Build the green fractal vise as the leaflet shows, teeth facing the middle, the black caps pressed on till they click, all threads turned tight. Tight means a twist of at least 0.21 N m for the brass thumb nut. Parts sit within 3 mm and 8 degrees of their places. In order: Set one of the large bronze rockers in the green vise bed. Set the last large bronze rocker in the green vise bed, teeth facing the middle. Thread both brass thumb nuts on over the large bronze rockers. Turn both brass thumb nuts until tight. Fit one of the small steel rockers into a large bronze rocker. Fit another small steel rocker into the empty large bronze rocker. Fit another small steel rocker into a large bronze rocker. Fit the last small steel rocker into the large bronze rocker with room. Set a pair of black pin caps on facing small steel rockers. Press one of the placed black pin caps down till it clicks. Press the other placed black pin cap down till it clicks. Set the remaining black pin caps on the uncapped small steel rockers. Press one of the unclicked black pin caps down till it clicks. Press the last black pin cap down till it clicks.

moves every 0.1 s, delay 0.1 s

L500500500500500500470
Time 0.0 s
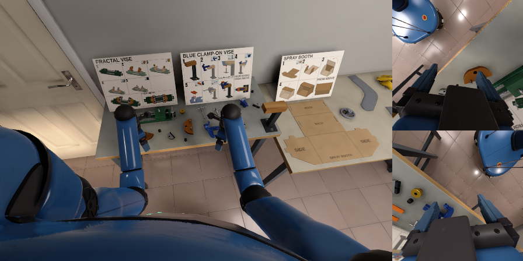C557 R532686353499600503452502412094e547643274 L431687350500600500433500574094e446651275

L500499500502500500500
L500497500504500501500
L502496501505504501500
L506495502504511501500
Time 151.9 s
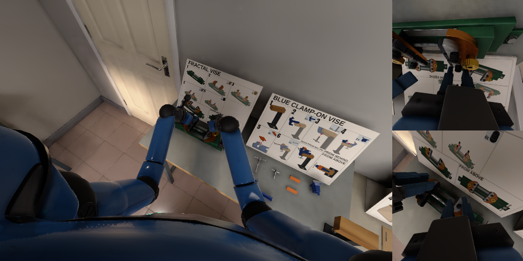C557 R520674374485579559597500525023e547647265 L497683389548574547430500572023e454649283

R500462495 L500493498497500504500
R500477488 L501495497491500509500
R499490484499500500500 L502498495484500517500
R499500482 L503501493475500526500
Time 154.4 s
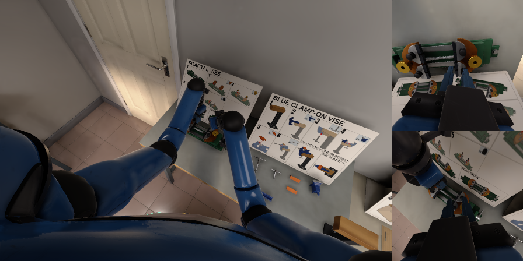C557 R520661366485580559597500525023e547648262 L499684385500600501430499572023e470633311

L500515500
L500516500
L500517500
hold
hold
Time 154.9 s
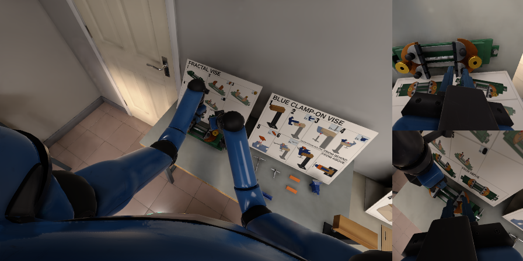C557 R520661366485579559597500525023e547648263 L499684386499600502430498572023e471633312

R501502504 L500514500
L500511500
L500507500
L500503500
L500502500
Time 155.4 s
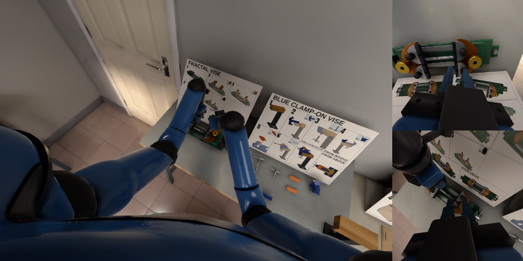C557 R520661366485580559597500525023e547648262 L499684385499600501430499572023e470633310

hold
hold
L500498500500500499519
L500492500
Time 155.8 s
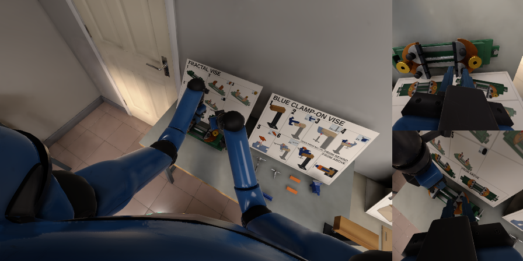C557 R520661366485580559597500525023e547648261 L498684384500600500430500572023e470633310

R500499500 L500483500501500500500
R500497500499500499500 L498478499503500500500
R501496502494500498500 L490478496507500499500
R503497504488500497500 L480481492512500499500
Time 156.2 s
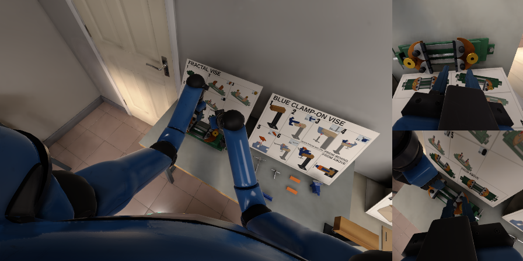C557 R520660366486582555597500525023e546647264 L496675383500600506430496572042e469635307

R505505509479500495500 L470489490516500499500
R507513513471500493500 L463496488517500499500
R507519513470500492500 L458500486517500500500
R507526511475500493500 L456501485517500500500
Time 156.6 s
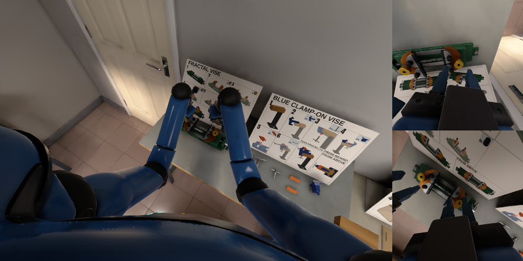C557 R523666371495598520597500525023e543635286 L482672378502595531430479569042e459646289

R506531507480500495500 L455501484517500499500
R504532502488500497500 L455500484518500499500
R502531500495500499500 L457500484520500499500
R501522499 L467502487518500499500
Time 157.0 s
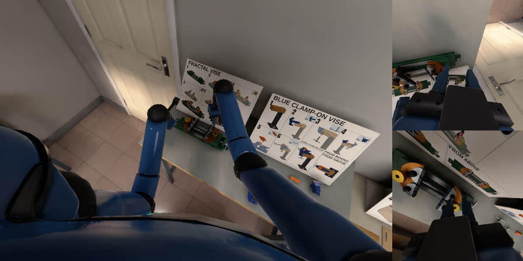C557 R525680373500600499597500525023e541626295 L462672371504583556430462560042e451653264

R500511499 L478504491514500500500
R500505500 L489505496508500500500
L496504499503499500500
hold
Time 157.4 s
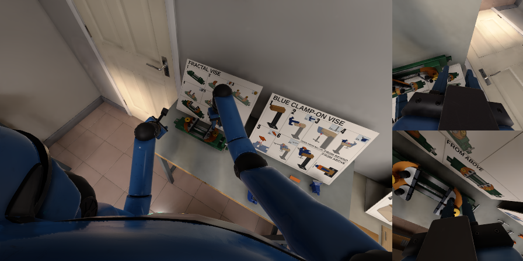C557 R525683374500600500597500525023e542626296 L455674369504574567429455554042e449653253

hold
hold
hold
hold
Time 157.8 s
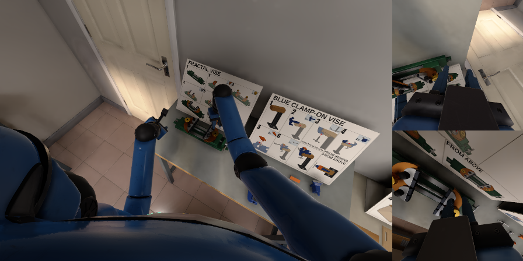C557 R525683373500600500597500525023e541626295 L455674369503574567429455554042e449653253

L500500500
R500500499
hold
hold
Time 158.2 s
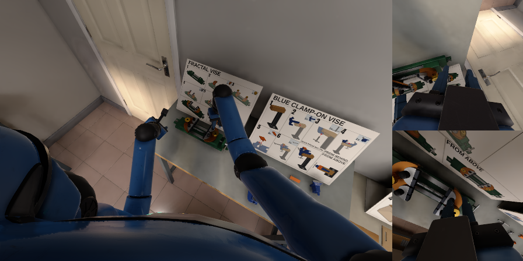C557 R525683373500600500597500525023e541627295 L455674369503574567429455554042e449653253

hold
R500500499
R500501499500501500500
R500503500
R500504500
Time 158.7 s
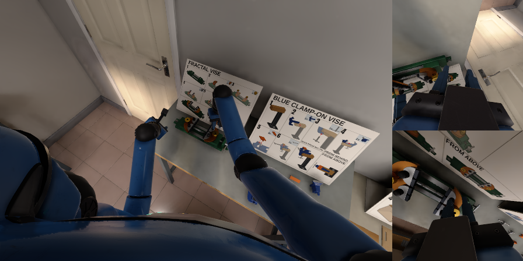C557 R525683373500600500597500524023e542627295 L455674369503574567429455554042e449653253

R500503500
R500503500
hold
hold
